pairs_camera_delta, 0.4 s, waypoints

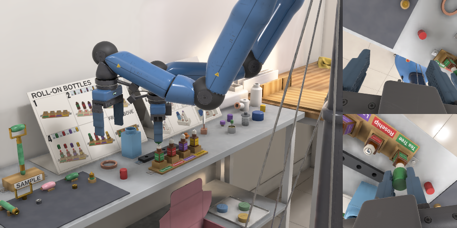R -44 76 1583, 1 95 31, 3 31 -95, 23. L -189 38 1427, 1 95 31, 45 -28 85, 94. Base. Camera 681, -1 -95 -31

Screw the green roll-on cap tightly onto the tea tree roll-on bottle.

R: position x=+1 y=+19 z=+6 grip=-23 | L: position x=+0 y=+0 z=+0 | base forward=+0 left=+0 turn_left=+0.0
